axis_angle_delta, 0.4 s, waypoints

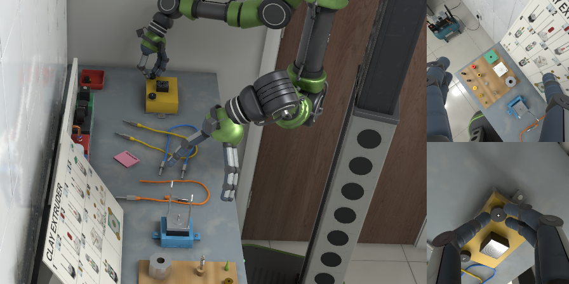R 569 -223 70, -2 -4 -100, -54 -84 4, 19, tips 0 -19 145, 12 17 145, -12 17 146. L 248 583 364, 23 51 -83, 91 -42 0, 126, tips 0 75 145, 12 -74 147, -12 -74 147. Base. Camera 91 1661 1281, 10 -79 -60, -97 -21 12

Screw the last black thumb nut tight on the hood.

right position: -0.2 0.0 0.3; rotation: 0.00 0.00 1.00 60.8; gripper: 2.6; thumb: 0.0 -0.3 -0.1; index: 0.0 0.5 0.0; middle: 0.0 0.5 0.0
left position: 0.1 0.0 0.0
base: 0.0 0.0 0.0
